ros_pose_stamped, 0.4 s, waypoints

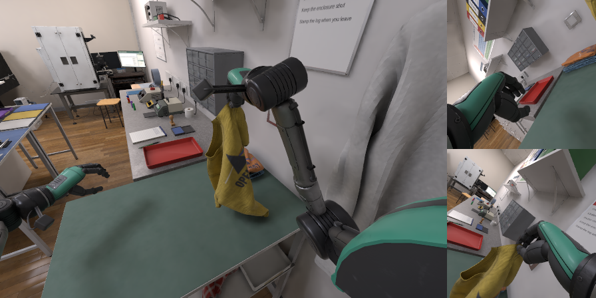R 476 -279 1333, 57 -19 -80, 76 -24 60, 0, tips 17 48 121, 22 59 125, 4 57 124, -12 54 122, -27 56 109. L 679 106 1064, 43 -56 -71, -43 56 -71, 30, tips 15 -24 124, 21 -69 125, 4 -70 125, -12 -70 121, -27 -72 109. Base. Head -28 32. Camera 84 -42 1486, 74 -40 -54, -47 -88 0
right_pose: {position: {x: 0.4757, y: -0.2789, z: 1.3333}, orientation: {x: 0.765, y: 0.561, z: 0.185, w: 0.257}}
right_gripper: {position: 0.0000}
right_thumb: {thumb_x: 0.0165, thumb_y: 0.0477, thumb_z: 0.1206}
right_index: {index_x: 0.0219, index_y: 0.0588, index_z: 0.1251}
right_middle: {middle_x: 0.0043, middle_y: 0.0567, middle_z: 0.1235}
right_ring: {ring_x: -0.0123, ring_y: 0.0540, ring_z: 0.1216}
right_little: {little_x: -0.0273, little_y: 0.0559, little_z: 0.1094}
left_pose: {position: {x: 0.6793, y: 0.1060, z: 1.0636}, orientation: {x: -0.297, y: 0.875, z: -0.362, w: 0.124}}
left_gripper: {position: 0.0300}
left_thumb: {thumb_x: 0.0152, thumb_y: -0.0245, thumb_z: 0.1242}
left_index: {index_x: 0.0209, index_y: -0.0692, index_z: 0.1249}
left_middle: {middle_x: 0.0040, middle_y: -0.0697, middle_z: 0.1250}
left_ring: {ring_x: -0.0124, ring_y: -0.0698, ring_z: 0.1214}
left_little: {little_x: -0.0275, little_y: -0.0715, little_z: 0.1094}
base: {forward: 0.0000, left: 0.0000, turn_left: 0.000}
head: {pan: -0.490, tilt: 0.557}

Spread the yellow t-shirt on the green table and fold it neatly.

right_pose: {position: {x: 0.4740, y: -0.2296, z: 1.3728}, orientation: {x: 0.702, y: 0.625, z: 0.229, w: 0.253}}
right_thumb: {thumb_x: 0.0177, thumb_y: 0.0635, thumb_z: 0.1125}
right_index: {index_x: 0.0204, index_y: 0.0442, index_z: 0.1192}
right_middle: {middle_x: 0.0048, middle_y: 0.0533, middle_z: 0.1220}
right_ring: {ring_x: -0.0123, ring_y: 0.0539, ring_z: 0.1216}
right_little: {little_x: -0.0273, little_y: 0.0558, little_z: 0.1094}
left_pose: {position: {x: 0.6792, y: 0.1060, z: 1.0640}, orientation: {x: -0.298, y: 0.875, z: -0.361, w: 0.124}}
left_gripper: {position: 0.0298}
left_thumb: {thumb_x: 0.0151, thumb_y: -0.0246, thumb_z: 0.1242}
left_index: {index_x: 0.0209, index_y: -0.0699, index_z: 0.1250}
left_middle: {middle_x: 0.0038, middle_y: -0.0702, middle_z: 0.1252}
left_ring: {ring_x: -0.0124, ring_y: -0.0702, ring_z: 0.1212}
left_little: {little_x: -0.0280, little_y: -0.0714, little_z: 0.1094}
base: {forward: 0.0001, left: -0.0001, turn_left: 0.000}
head: {pan: -0.488, tilt: 0.558}
